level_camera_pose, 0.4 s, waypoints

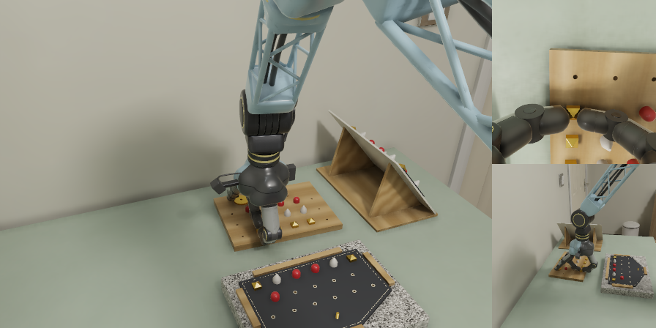R 29 620 764, -1 100 5, -30 -6 95, 7, tips 0 -17 158, 30 119 162, 0 13 160, -30 118 162. Camera 640, 0 52 86, 100 0 0
R507655441499600505470494595007t500500500i500500500m500500500r500500500

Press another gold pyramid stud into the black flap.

R507648439498600506469494595000t500506498i500488509m500491496r500490507
